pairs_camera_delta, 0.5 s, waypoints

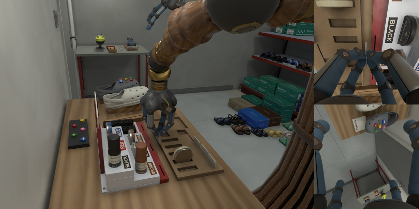R 30 -397 1190, -40 76 51, -67 -62 41, 195, tips 0 -110 179, 109 0 179, 0 109 179, -109 0 179. L 2 101 874, -2 89 45, -48 38 -79, 2, tips 0 10 178, 11 -2 178, 1 -12 178, -11 0 178. Camera 531, 3 -91 -40

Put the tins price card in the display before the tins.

R: position x=+0 y=+0 z=+0 index index_x=+0 index_y=+0 index_z=+0 middle middle_x=+0 middle_y=+0 middle_z=+0 | L: position x=-22 y=+20 z=-4 rotation rx=+0.1 ry=-0.2 rz=+0.6 grip=-2 thumb thumb_x=+0 thumb_y=-20 thumb_z=-13 index index_x=-28 index_y=+3 index_z=-19 middle middle_x=-1 middle_y=+27 middle_z=-18 ring ring_x=+25 ring_y=-1 ring_z=-18
